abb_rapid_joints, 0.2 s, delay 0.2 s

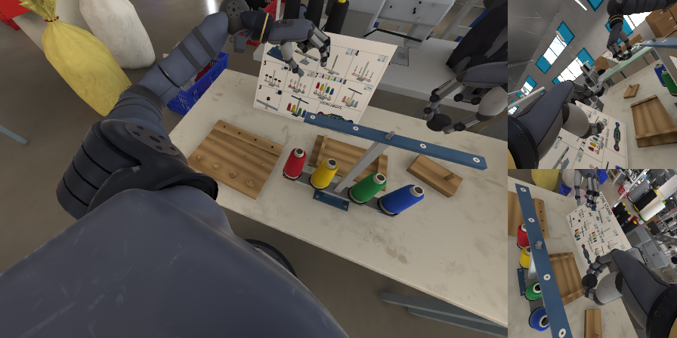R joints 90 32 -68 93 93 -75 -3, 548 -38 295, 1 0 -100, 43 90 0, 24, tips 15 27 124, 23 65 125, 6 66 125, -10 42 56, -22 42 51. L joints 31 62 -11 103 113 -54 -41, 546 269 278, 36 -49 -79, -45 65 -61, 44, tips 15 -17 125, 24 -77 125, 6 -76 125, -10 -40 66, -22 -39 60. Torso joints 605. Base. Head 44 60. Camera 98 46 559, 36 35 -87, 70 -72 0
T_ROB_R: MoveAbsJ [90.0,31.6,-67.8,93.1,92.6,-74.9,-2.8], vmax, fine, tool0;
T_ROB_R: g_MoveTo 24.0;
T_ROB_R: Set_thumb [14.6,26.6,124.0];
T_ROB_R: Set_index [23.4,65.0,125.1];
T_ROB_R: Set_middle [5.7,66.2,124.6];
T_ROB_R: Set_ring [-9.9,42.3,55.8];
T_ROB_R: Set_little [-22.0,42.1,50.5];
T_ROB_L: MoveAbsJ [31.1,61.8,-11.1,103.1,113.5,-54.4,-41.1], vmax, fine, tool0;
T_ROB_L: g_MoveTo 44.3;
T_ROB_L: Set_thumb [14.7,-17.0,124.6];
T_ROB_L: Set_index [23.7,-76.7,125.2];
T_ROB_L: Set_middle [6.3,-75.9,125.2];
T_ROB_L: Set_ring [-9.8,-40.1,66.1];
T_ROB_L: Set_little [-21.6,-39.0,59.7];
Set_torso [604.7];
Set_base [0.0,0.0,0.0];
Set_head [44.0,60.1];

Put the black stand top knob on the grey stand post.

T_ROB_R: MoveAbsJ [94.6,28.7,-65.0,102.5,95.4,-78.8,7.7], vmax, fine, tool0;
T_ROB_R: g_MoveTo 9.4;
T_ROB_R: Set_thumb [16.1,40.1,120.3];
T_ROB_R: Set_index [22.4,58.1,123.1];
T_ROB_R: Set_middle [5.6,60.3,122.7];
T_ROB_R: Set_ring [-10.4,41.8,56.4];
T_ROB_R: Set_little [-21.6,42.1,50.4];
T_ROB_L: MoveAbsJ [31.1,61.8,-11.1,103.2,113.5,-54.4,-41.1], vmax, fine, tool0;
T_ROB_L: g_MoveTo 44.4;
T_ROB_L: Set_thumb [14.8,-16.6,124.6];
T_ROB_L: Set_index [23.6,-77.1,125.6];
T_ROB_L: Set_ring [-9.9,-40.1,65.8];
T_ROB_L: Set_little [-21.5,-39.0,59.8];
Set_head [43.9,60.0];
